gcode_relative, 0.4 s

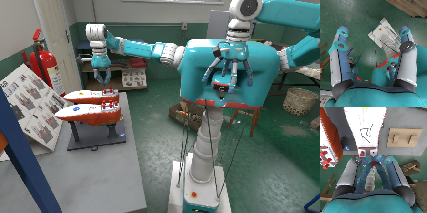R 202 -572 222, 0 -1 -100, -93 36 0, 5, tips 0 -9 122, 9 0 123, 0 10 122, -9 0 122. L 350 -56 326, 0 0 -100, 0 -100 0, 126, tips 0 73 123, 73 0 123, 0 -73 123, -73 0 123. Base. Camera 911 -198 535, -85 -12 -51, -16 99 2

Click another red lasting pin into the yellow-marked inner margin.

T1 G91 G1 X-0.2 Y-0.3 Z-7.2 A0.0 B0.0 C0.0 S0.0
